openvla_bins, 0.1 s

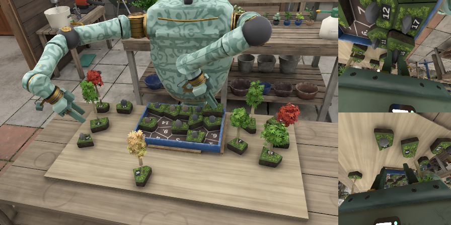R -348 13 1076, 56 55 62, -29 -57 77, 46. L 187 -35 1123, 56 72 41, 24 -62 75, 15. Base. Camera 794, -9 -78 -62

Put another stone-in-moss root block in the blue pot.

128 128 128 128 128 128 107 129 132 131 128 128 128 0 128 128 128
